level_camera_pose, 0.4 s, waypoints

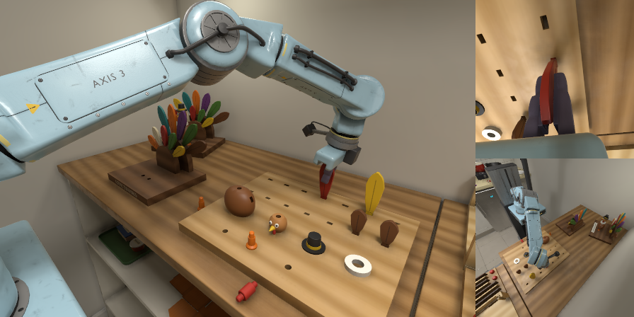R 216 281 564, -15 98 13, 67 0 75, 6. Base. Camera 363, -1 38 93, 100 1 0
R554570391485598513567500575006 B500500500

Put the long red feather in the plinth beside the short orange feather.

R552559392487598512567500575000
